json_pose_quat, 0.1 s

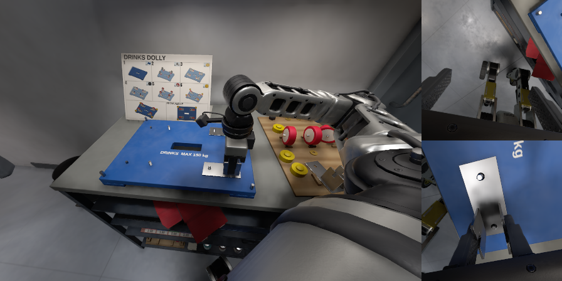R 292 -242 933, 0 0 -100, 77 -64 0, 36. L 359 179 1108, 0 0 -100, 0 -100 0, 110. Base. Head -34 42. Camera 109 -47 1257, 62 -42 -67, -56 -83 0
{"right": {"position": [0.292, -0.242, 0.933], "rotation": [0.001, 0.906, 0.424, -0.001], "gripper": 0.036}, "left": {"position": [0.359, 0.179, 1.108], "rotation": [0.000, 1.000, 0.000, 0.000], "gripper": 0.110}, "base": [0.000, 0.000, 0.000], "head": [-0.593, 0.731]}

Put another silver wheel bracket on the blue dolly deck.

{"right": {"position": [0.292, -0.242, 0.932], "rotation": [0.001, 0.905, 0.424, 0.000], "gripper": 0.054}}
